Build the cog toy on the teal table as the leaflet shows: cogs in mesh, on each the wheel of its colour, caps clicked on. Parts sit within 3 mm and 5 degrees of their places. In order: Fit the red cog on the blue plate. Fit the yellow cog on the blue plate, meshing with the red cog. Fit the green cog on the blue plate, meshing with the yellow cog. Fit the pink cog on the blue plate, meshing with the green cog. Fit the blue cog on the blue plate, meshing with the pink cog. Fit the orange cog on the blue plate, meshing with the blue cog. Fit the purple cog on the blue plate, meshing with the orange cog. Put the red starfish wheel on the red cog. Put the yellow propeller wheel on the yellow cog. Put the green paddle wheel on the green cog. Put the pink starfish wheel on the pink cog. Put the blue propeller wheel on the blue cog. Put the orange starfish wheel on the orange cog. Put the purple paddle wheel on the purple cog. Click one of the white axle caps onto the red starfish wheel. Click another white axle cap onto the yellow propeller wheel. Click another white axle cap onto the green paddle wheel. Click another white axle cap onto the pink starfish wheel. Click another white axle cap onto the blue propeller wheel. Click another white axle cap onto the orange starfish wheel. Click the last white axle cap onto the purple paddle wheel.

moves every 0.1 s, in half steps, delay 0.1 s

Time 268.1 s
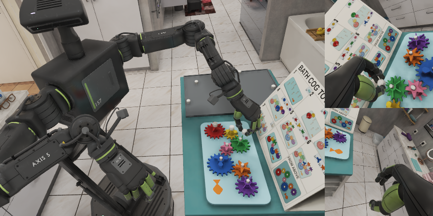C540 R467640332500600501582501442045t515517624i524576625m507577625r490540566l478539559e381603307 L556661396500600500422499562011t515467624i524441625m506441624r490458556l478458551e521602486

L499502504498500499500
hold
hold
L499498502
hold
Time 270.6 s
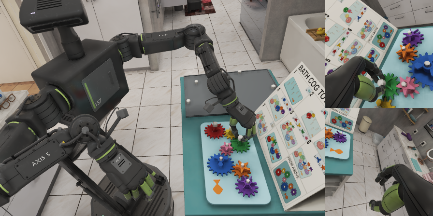C540 R467639332500600501582501442045t515517624i524576625m507577625r490540566l478539559e381603307 L553668395500600500422500562010t515466624i524441625m506441624r490458556l478458551e521606486

L499508502t504469486i496518493m499514494
L499512502t505469486
L499516502m499515493r500499499l500500499
L500518503
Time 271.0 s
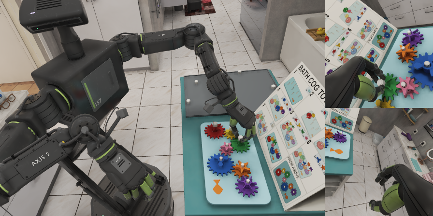C540 R467639332500600501582501442045t515517624i524576625m507577625r490540566l478539559e381603307 L552668395500600499422501562008t513465623i525444625m505441624r490457556l478458552e521606486

hold
L499508504
L499496504t507470487i495514494m501513494
L500490503
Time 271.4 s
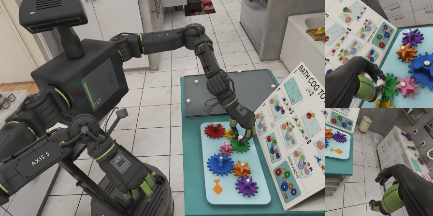C540 R467639332500600501582501442045t515517624i524576625m507577625r490540566l478539559e382604307 L553668395501600499422501562007t512466623i525444625m505442624r490457556l478458551e521606486

Lt507472488m500513494
Lt507473489i497514494m499512495
Lt506474490m499511495
Lt506476490i497514494m500510495
